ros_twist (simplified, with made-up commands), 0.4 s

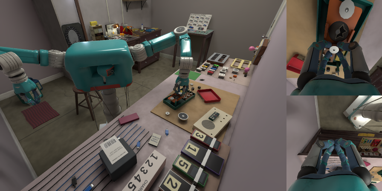R 369 -318 177, 0 1 -100, 3 100 1, 5, tips 0 -9 124, 9 0 124, 0 9 123, -9 0 123. L 315 504 66, 0 0 -100, -4 -100 0, 23, tips 0 18 123, 18 0 123, 0 -19 123, -18 0 123. Base. Camera 984 138 598, -79 13 -60, 18 98 -2

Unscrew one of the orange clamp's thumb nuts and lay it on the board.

right_twist: {linear: {x: 0.000, y: 0.000, z: 0.000}, angular: {x: 0.00, y: 0.00, z: 0.00}}
right_gripper: {position: 0.004}
right_thumb: {thumb_x: 0.000, thumb_y: 0.000, thumb_z: 0.000}
right_index: {index_x: 0.000, index_y: 0.000, index_z: 0.000}
right_middle: {middle_x: 0.000, middle_y: 0.000, middle_z: 0.000}
right_ring: {ring_x: 0.000, ring_y: 0.000, ring_z: 0.000}
left_twist: {linear: {x: 0.000, y: 0.000, z: 0.000}, angular: {x: 0.00, y: 0.00, z: 0.00}}
left_gripper: {position: 0.003}
left_thumb: {thumb_x: 0.000, thumb_y: -0.044, thumb_z: -0.027}
left_index: {index_x: -0.065, index_y: 0.000, index_z: -0.043}
left_middle: {middle_x: 0.000, middle_y: 0.064, middle_z: -0.043}
left_ring: {ring_x: 0.066, ring_y: 0.000, ring_z: -0.045}
cmd_vel: {linear: {x: 0.000, y: 0.000}, angular: {z: 0.000}}
